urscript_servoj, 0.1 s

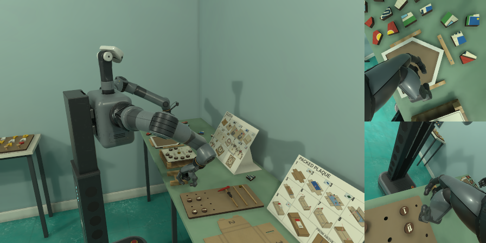R joints 24 101 -54 124 125 -58 -102, 319 -324 79, 1 0 -100, -41 91 -1, 15, tips 17 25 107, 26 68 109, 6 44 75, -13 40 67. L joints 71 77 -94 90 102 -53 111, 601 355 108, 8 -71 -70, -8 -71 70, 14, tips 17 -25 107, 26 -68 109, 6 -44 74, -13 -40 67. Torso joints 706. Base. Camera -291 -1381 830, 46 83 -32, 87 -49 -2
servoj([0.4110, 1.7628, -0.9396, 2.1708, 2.1869, -1.0044, -1.7828]) # right
rq_move(216) # right
set_thumb([0.017, 0.025, 0.107]) # right
set_index([0.026, 0.068, 0.109]) # right
set_middle([0.006, 0.044, 0.075]) # right
set_ring([-0.013, 0.040, 0.067]) # right
servoj([1.2471, 1.3463, -1.6390, 1.5635, 1.7889, -0.9223, 1.9392]) # left
rq_move(217) # left
set_thumb([0.017, -0.025, 0.107]) # left
set_index([0.026, -0.068, 0.109]) # left
set_middle([0.006, -0.044, 0.074]) # left
set_ring([-0.013, -0.040, 0.067]) # left
set_torso([0.706])
set_base([0.000, 0.000, 0.0000])

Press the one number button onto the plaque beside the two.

servoj([0.3581, 1.7418, -0.9668, 2.0769, 2.2034, -0.9777, -1.8582]) # right
rq_move(217) # right
set_thumb([0.016, 0.025, 0.108]) # right
set_index([0.026, 0.067, 0.109]) # right
set_ring([-0.013, 0.040, 0.066]) # right
servoj([1.2473, 1.3427, -1.6392, 1.5593, 1.7884, -0.9234, 1.9397]) # left
rq_move(218) # left
set_index([0.026, -0.067, 0.109]) # left
